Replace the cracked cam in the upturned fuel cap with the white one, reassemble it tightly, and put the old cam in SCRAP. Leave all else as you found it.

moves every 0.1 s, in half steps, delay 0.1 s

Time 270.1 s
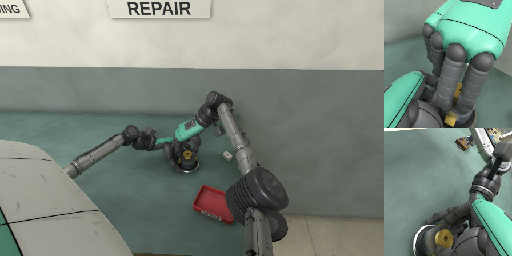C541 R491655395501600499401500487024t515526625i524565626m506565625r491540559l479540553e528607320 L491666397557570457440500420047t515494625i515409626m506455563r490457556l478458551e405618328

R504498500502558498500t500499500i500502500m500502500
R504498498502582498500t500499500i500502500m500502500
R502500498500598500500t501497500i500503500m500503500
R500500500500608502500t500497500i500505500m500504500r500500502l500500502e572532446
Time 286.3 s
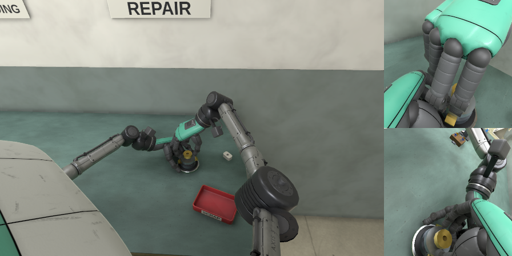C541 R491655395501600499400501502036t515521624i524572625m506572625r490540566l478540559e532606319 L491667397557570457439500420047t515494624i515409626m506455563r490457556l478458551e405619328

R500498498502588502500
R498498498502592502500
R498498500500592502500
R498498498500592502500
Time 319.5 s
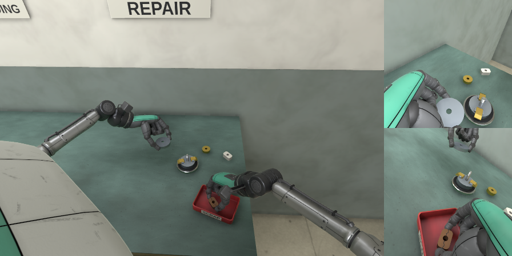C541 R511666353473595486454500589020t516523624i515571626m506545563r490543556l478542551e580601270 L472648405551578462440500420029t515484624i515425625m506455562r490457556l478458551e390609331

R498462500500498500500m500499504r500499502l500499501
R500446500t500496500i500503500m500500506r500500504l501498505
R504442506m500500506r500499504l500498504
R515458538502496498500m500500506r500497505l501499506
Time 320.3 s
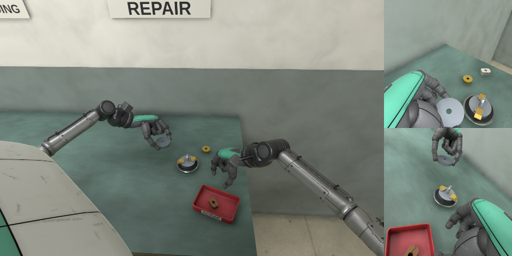C541 R517654369476596485448500585026t515518624i515575626m506543573r490540564l479539559e578602277 L472648405551578462440500420029t515484624i515425625m506455562r490457556l478458551e390609331

R537500597504492494500l500500501e456508575
R539498597504490494500r500500502
R537500597504490494500
R535502593504492494500
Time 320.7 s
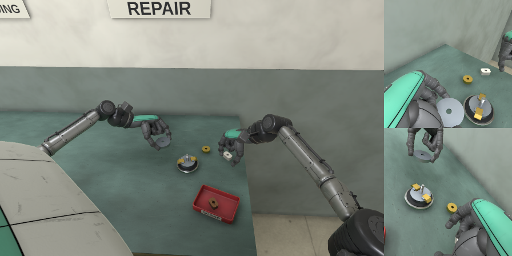C541 R525653389480597486442500581026t515518624i515575626m506543574r490540566l478539560e568604294 L472648405551578462440500420029t515484624i515425625m506455562r490457556l478458551e390610331

R532504583504494494500
R522516555504496494500
R511528526
R506526508
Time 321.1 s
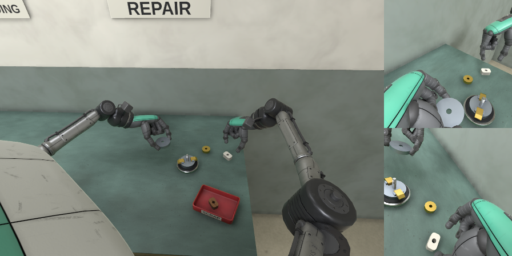C541 R531656404483598487438500579026t515518624i515575626m506543574r490540566l478539560e553604309 L472648405551578462440500420029t515484624i515425625m506455562r490457556l478458551e390610331

hold
hold
hold
R494512498500498500500
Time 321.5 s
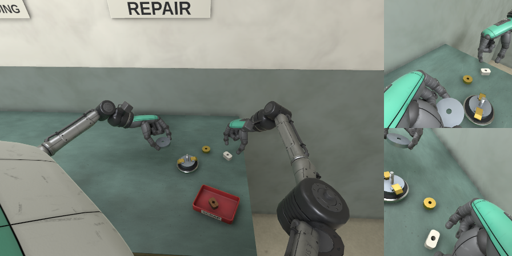C541 R531658405484598487438500579026t515518624i515575626m506543574r490540566l478539560e551604311 L472648405551578462440500420029t515484624i515425625m506455562r490457556l478458551e390610331

R486526498500496500500
R482532497500496500500
R484530498i500499500
R490526496t500505499i500495499r500501499l500500499
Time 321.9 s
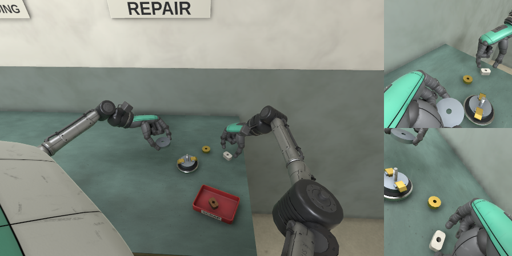C541 R529663404484598487437500577026t515518624i515575626m506543574r490540566l478539560e549606311 L472648405551578462440500420029t515484624i515425625m506455562r490457556l478458551e390610331

R496522496t500502500i500497500l501500500
R498512498t500504500i500495500
Rt500503500
Ri500495500r500500501
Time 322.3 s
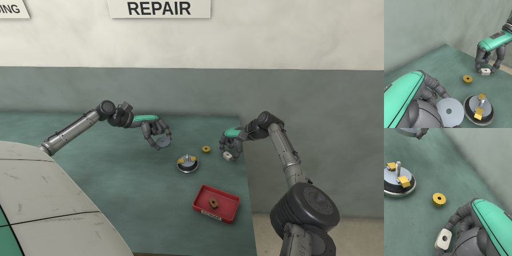C541 R528667404484598487437500577021t516521624i516570625m506543574r490541566l479539560e548608311 L472648405551578462440500420029t515484624i515425625m506455562r490457556l478458551e390610331

Rt499504500i499495500
Rt500499500i500499499
Rt500506499i500494498r500500499l500500499
Rt501512498i502489497m500500497r500500497l500500497
Rt501516496i502486496
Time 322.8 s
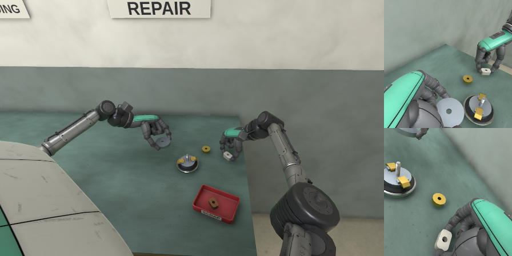C541 R528667404484598487437500577018t515523624i515567625m506543574r490540566l479539559e548608311 L472648405551578462440500420029t515484624i515425625m506455562r490457556l478458551e390610331

R500496498m500500497r500500497l501500497
R500474498t501515496i502485496m500500497r500500497l501501497
R498448500m500500497r500500497e518474495
R490424498500504500500m500500497r500500497l500500498
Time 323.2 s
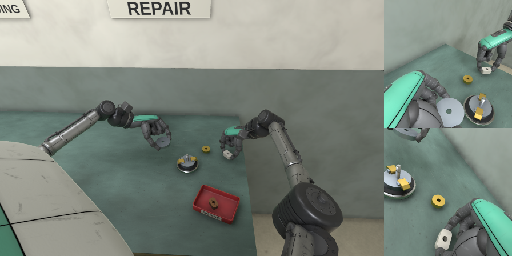C541 R527662404484598487437500577016t515524624i516567625m507544569r490540561l479540555e551606310 L472648405551578462440500420029t515484624i515425625m506455562r490457556l478458551e390610331

R476418493500508500500m500500497r500500497l500500498
R446438484500520500500
R417464478500532500500m500500497r500501497l500501498
R397484471500536502500
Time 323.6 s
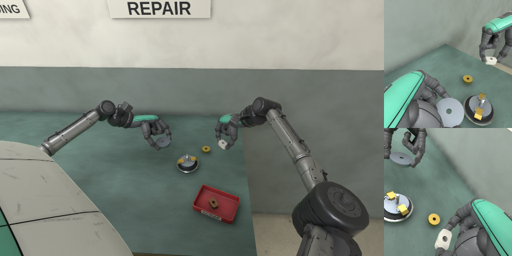C541 R520650402483598489445500584016t515524624i516567625m507544566r491540559l479540553e557602307 L472648405551577462440500420029t515484624i515425625m506455562r490457556l478458551e390609331

R391492469500538502500
R393496469500538502500m500501498r499501499l500501499
R403498473500534502500e494490508
R430508482500524502500
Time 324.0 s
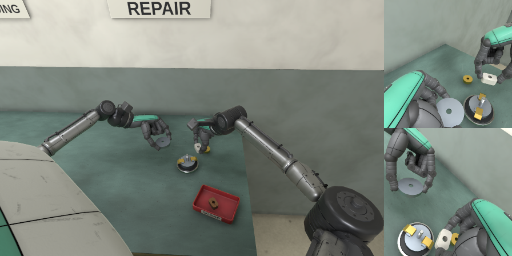C541 R498649396481598494469500595016t515524624i516567625m507544564r490541557l479541551e560602303 L472648405551577462440500420029t515484624i515425625m506455562r490457556l478458551e390609331

R462518489500514502500r500502499
R486516496
R496506498
hold
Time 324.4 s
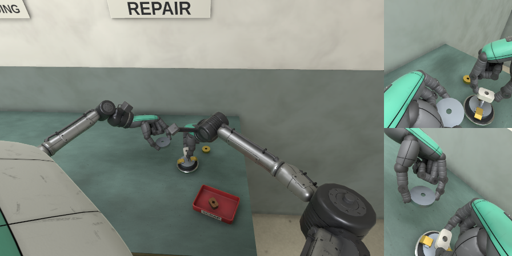C541 R491652394480598496478500598017t515524624i516567625m507545563r490543556l478541551e559602305 L472648405551578462440500420029t515484624i515425625m506455562r490457556l478458551e390609331

hold
R500500498500502500500
R502504500
R502508500500504500500
R502510498
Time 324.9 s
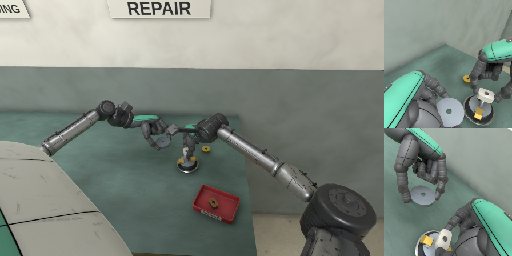C541 R491652394480598496479500598017t515524624i516567625m507545563r490543556l478541551e559602305 L472648405551578462440500420029t515484624i515425625m506455562r490457556l478458551e390609331

R500512498
R500510500
R500510500
R500510500
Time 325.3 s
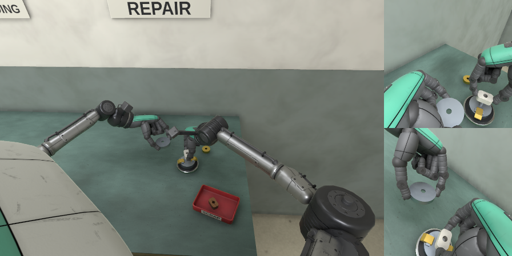C541 R491655394480598496480500598017t515524624i516567625m507545563r490543556l478541551e559603305 L472648405551578462440500420029t515484624i515425625m506455562r490457556l478458551e390609331

R500512498
R500510498
R500510500
R500510500
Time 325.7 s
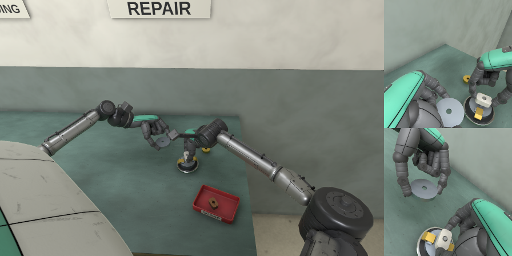C541 R491657394480598496480500598017t515525624i516567625m507545563r490543556l478541551e559604305 L472648405551578462440500420029t515484624i515425625m506455562r490457556l478458551e390609331

R500510500
R500510500
R500510500
R500510500
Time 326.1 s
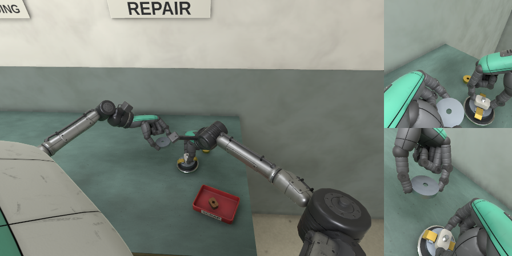C541 R491660394480598496480500598017t515524624i516567625m507545563r490543556l478541551e558605305 L472648405551578462440500420029t515484624i515425625m506455562r490457556l478458551e390609331

R500510498
R500506498
hold
hold
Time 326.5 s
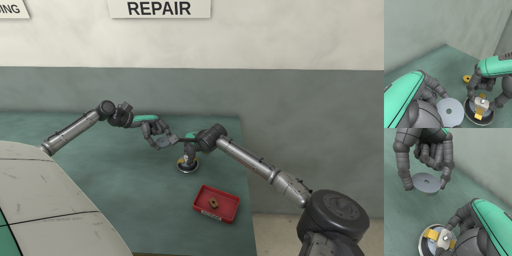C541 R491661394480598496480499598016t515525624i516567625m507545563r490543556l478541551e558606305 L472648405551578462440500420029t515484624i515425625m506455562r490457556l478458551e390609331

R500502500498502500500t501507499i501492499
Rt500499500i500499500
Ri500501500
Rt500499500i500502500
Rt500499500i500502500
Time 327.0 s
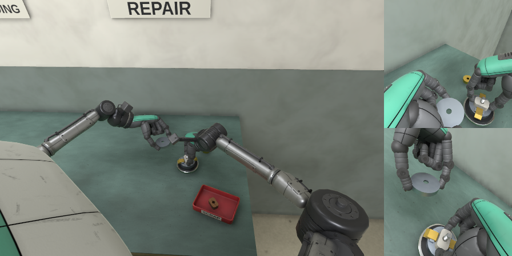C541 R491661394480598496481500598019t515523624i515568625m507545563r490543556l478541551e558606305 L472648405551578462440500420029t515484624i515425625m506455562r490457556l478458551e390609331

R502496500t500497500i500503500
R504480500t500496500i500503500
R508462502502498500500t500497500i500503500m500499502r500499502l500499502
R516458510504488496500i500502500m500499506r500497503l500499503
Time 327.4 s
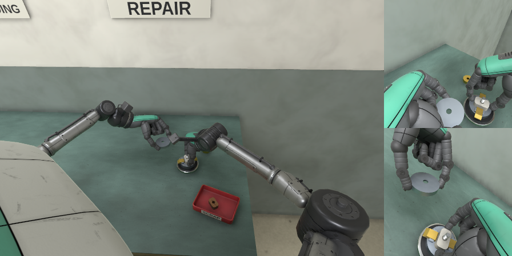C541 R491660394480598495481501598023t515521624i515572625m507545563r490543556l478541551e558605305 L472648405551577462440500420029t515484624i515425625m506455562r490457556l478458551e390609331

R521466519504478494500i500502500m500499508r500498507
R523482525504470492500m500499507r500500505l501499505
R525492529504466492500m500500505r500500503
R527496531504466490500m500500503r500500502l500500503
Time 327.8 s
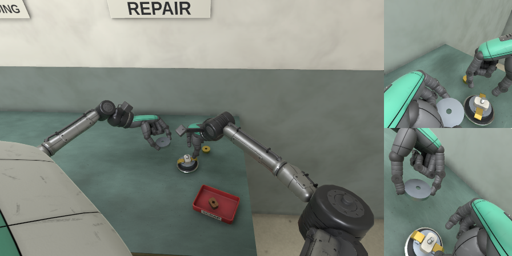C541 R495654397484599496468499595025t515519624i515574625m507543570r490541562l478540555e558603305 L472648405551578462440500420029t515484624i515425625m506455562r490457556l478458551e390609331

R527498529506464490500r500500502l500500502e479490519 L502498498
R525498529506464490500m500501501r500500502l500500502e475492519 L518500491
R527498529506464490500r500500502 L537500483
R527498529506464490500 L559504474
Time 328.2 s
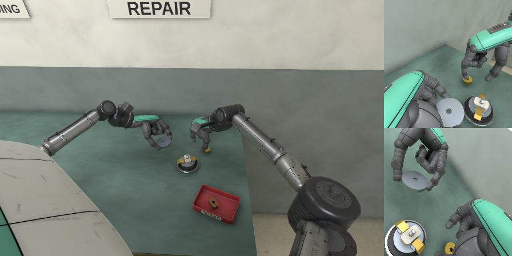C541 R502653404492600496442499581025t515519624i515575625m507543574r490541564l478539559e552602311 L475648404551577462440500420029t515484624i515425625m506455562r490457556l478458551e391610331

R527498529506464490500r500499501 L575504468
R521498525506468490500 L579504466
R517498519504476492500 L569504470
R510498510502486494500 L543512479
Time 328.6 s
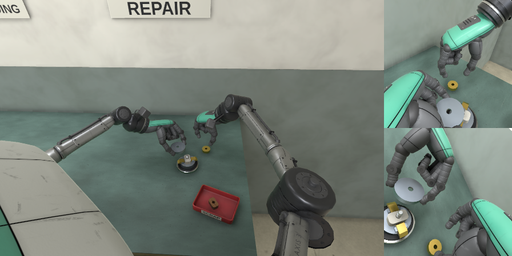C541 R507653410499600499424500565025t515519624i515575625m507544574r490540566l479539559e543601316 L489649397550578462439500420029t515484624i515425625m506455562r490457556l478458551e396611331

L520518489
L504514496
hold
L500500500
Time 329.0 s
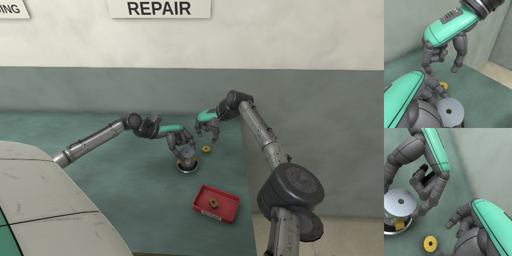C541 R508653411501600499421501562025t515519624i515575625m507544574r490540566l479539559e542601317 L494652395551577462440500420029t515484624i515425625m506455562r490457556l478458551e398613331

R500500498
hold
hold
hold
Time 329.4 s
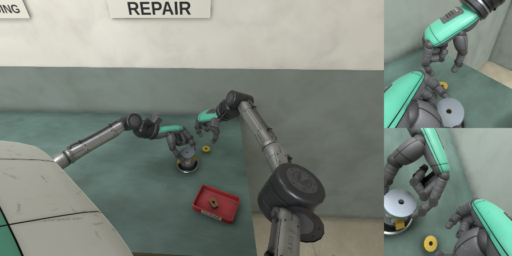C541 R508653411501600499422501562025t515519624i515575625m507544574r490540566l479539559e542601317 L494652395551577462440500420029t515484624i515425625m506455562r490457556l478458551e398613331

L500500498506500504500
L500502498510500508500
L500506498508500508500
L498508500e498494502
